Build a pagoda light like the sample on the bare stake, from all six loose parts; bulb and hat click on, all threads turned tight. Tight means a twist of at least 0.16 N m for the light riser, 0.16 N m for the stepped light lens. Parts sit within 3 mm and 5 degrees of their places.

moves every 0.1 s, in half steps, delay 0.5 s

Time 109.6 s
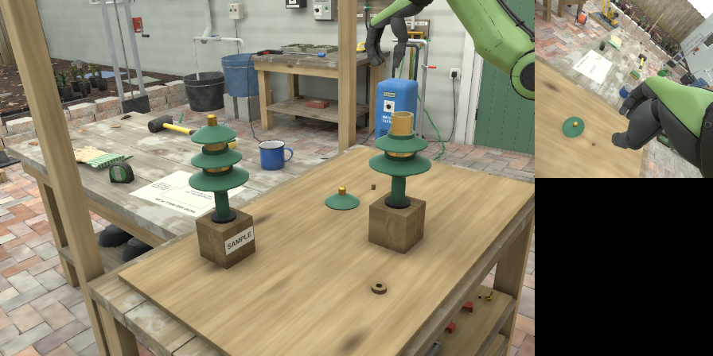C523 R565542519500600500430500571034t515522624i521571625m504571625r488572622e623542469

hold
hold
hold
hold
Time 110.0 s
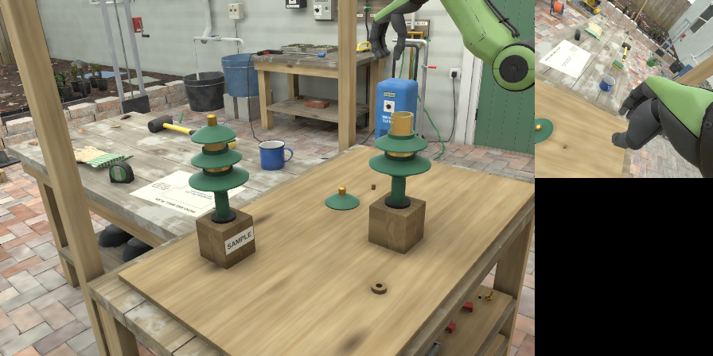C523 R571542537500600500437500578034t515522624i521571625m504571625r488572622e624542479

hold
R490518492500496500500
R476544485500494498500
R463568479500490498500
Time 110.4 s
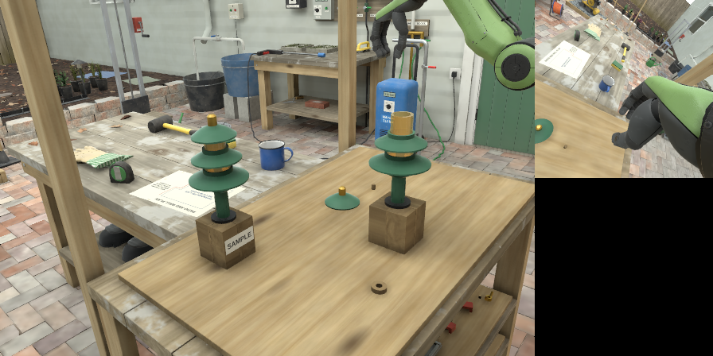C523 R571541536500600500437500577034t515522624i521571625m504571625r488572622e624542479

R455582473500488498500
R453588468500486500500
R455590467500486500500
R455592465500486500500
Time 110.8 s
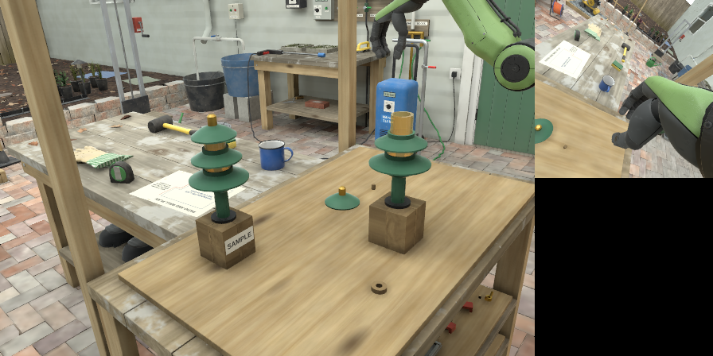C523 R570544535500600500435500576034t515522624i521571625m504571625r488572622e623545477

R455592465498486500500
R455592465500484500500
R457592465500484500500
R457594463500486500500
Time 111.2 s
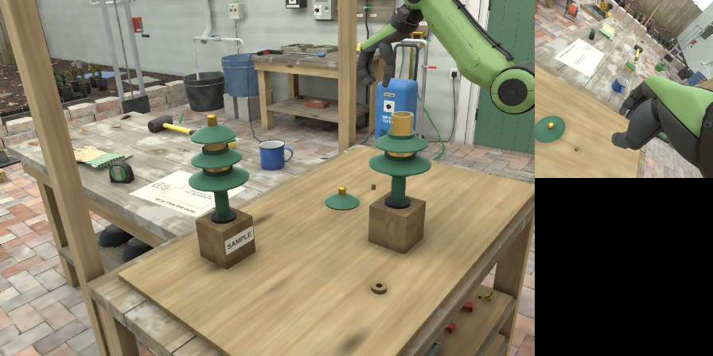C523 R560562529501600500428501570034t515522624i521571625m504571625r488572622e620557471

R459592461500486502500
R463588461500486502500
R465582463500488502500
R473564473500490502500
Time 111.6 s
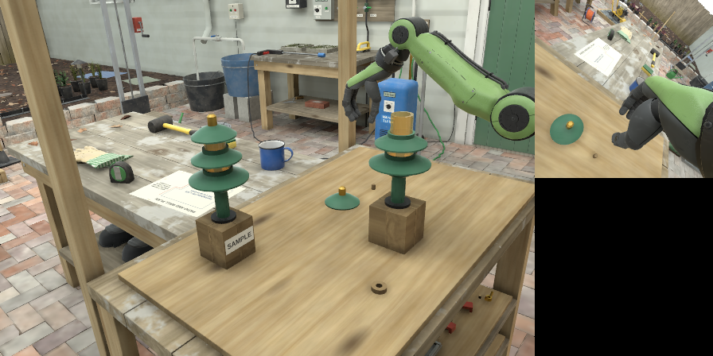C523 R551582522501600500421501561034t515522624i521571625m504571625r488572622e619567464

R483542481
R492520490500496502500
R498506496
R500500500500500500500
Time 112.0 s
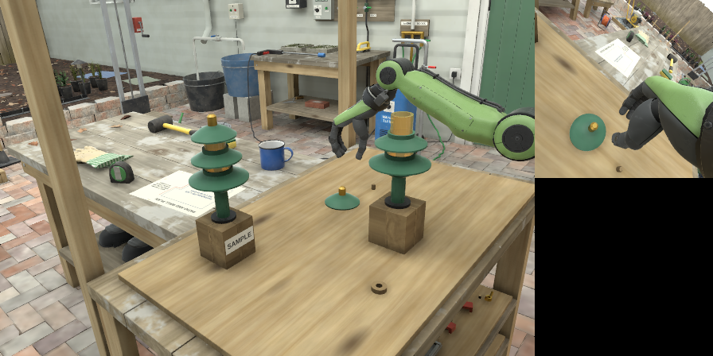C523 R541604513501600500414501552034t515522624i521571625m504571625r488572622e617573457

hold
hold
R500518498t500504500i500497500m500497500r500496500
R502536498t500506499i500498500m500499500
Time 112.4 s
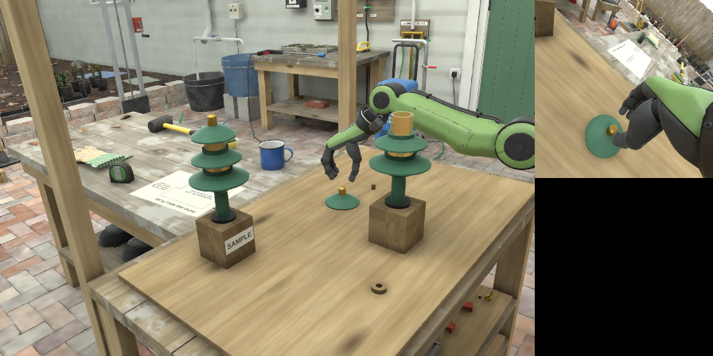C523 R539610510500600500413500549034t515522624i521571625m504571625r488572622e617575456

R502542498t500503500i500498500m500498500
R500534500t500507499i500497500m500498500
R500520500t501515496i500492498m500496499
Rt500503500i500498500m500499500
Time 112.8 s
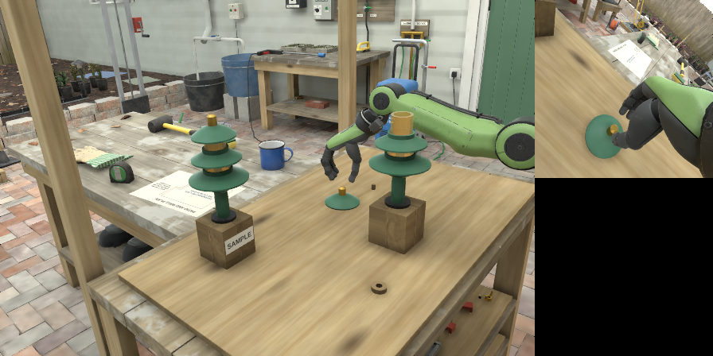C523 R539611510500600500413500549033t515523624i521571625m504571625r488572622e617575456

Rt500494501i500502500
Rt499492502i500504501m500498501r500495500
Rt500496501m500493501
Rt500509498i500495499m500498499
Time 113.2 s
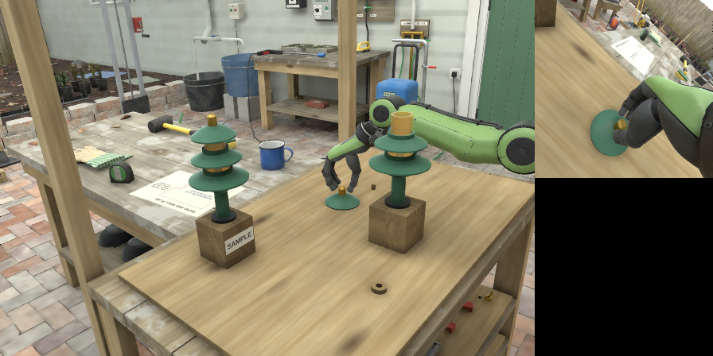C523 R539619510500600500413500549020t515532623i521566625m504568625r488568622e618577455

Rt500503500i500498500m500497500r500496499
Rt500504500i500491500r500495500
Ri500497501m500501501
Rt500502501i500496501r500497500
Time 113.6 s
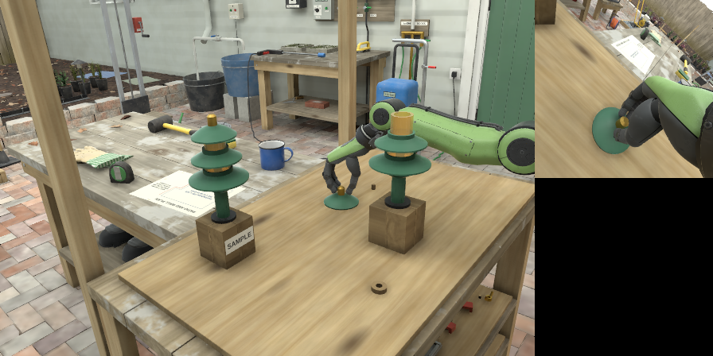C523 R539619510500600500413500549024t515528624i521568625m504566625r488566622e618577455

Rt500503501i500502500
Rt500505499i500496499m500497499r500497500
Rt501510496i500492497m500494498
Ri500492498
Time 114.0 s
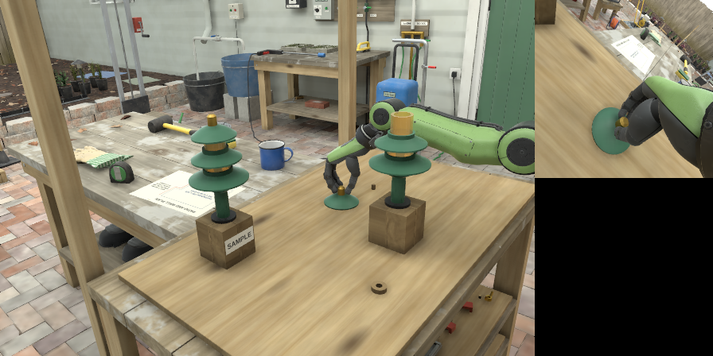C523 R539618510500600500413500549016t515532624i521563625m504563625r488560622e618577455

Rt501510496
Rt501512496i499492498
Rt502515495i499491497m501497499
hold
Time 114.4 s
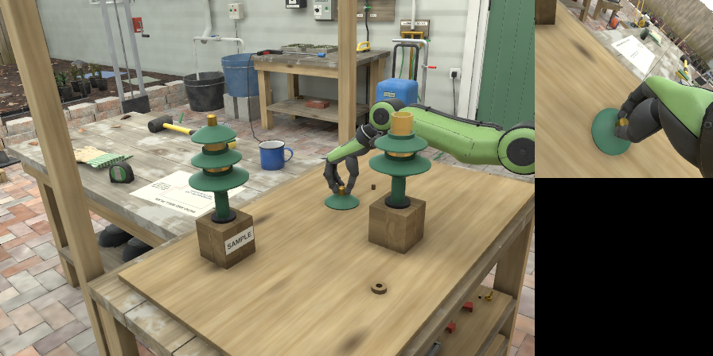C523 R539618510500600500413500549013t515534625i521562626m504563625r488557622e618577455

R500496500i499490497m501495499r500499500
R500478500
R500456500
R498430500
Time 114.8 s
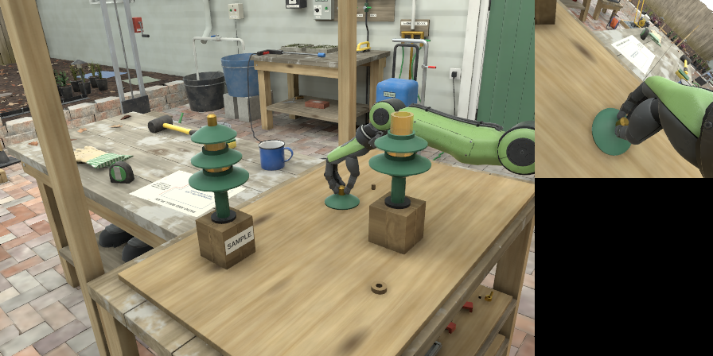C523 R539618510500600500413500549010t515535623i521560625m504561625r488556622e618577455

R496412500498500500500t501516495i500489496m500495498
R494402500t501518493i500487495m500494497
R494400500498500498500t502521492i499486495m500493497
R496400500t502522491i499486494
